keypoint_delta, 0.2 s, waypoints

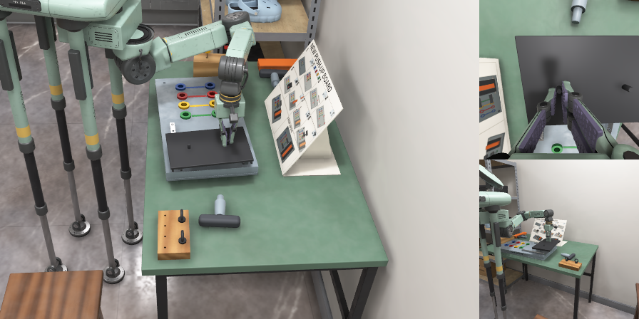R 29 1068 1377, 0 100 0, -98 0 -17, 9. Base. Camera 1197, 4 64 77, 100 -6 0

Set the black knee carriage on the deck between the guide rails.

R500499500490500499508500502 B498508500
